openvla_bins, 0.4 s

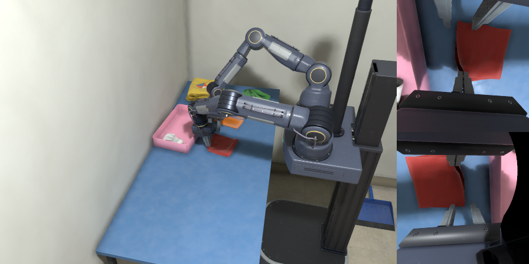R 86 -19 1858, 2 85 52, -91 -20 37, 36. L 49 58 1788, 25 78 57, 87 9 -49, 1. Base. Camera 1159, -3 -80 -60

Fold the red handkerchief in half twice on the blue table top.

128 128 128 128 128 128 83 133 128 119 128 121 122 0 128 128 128
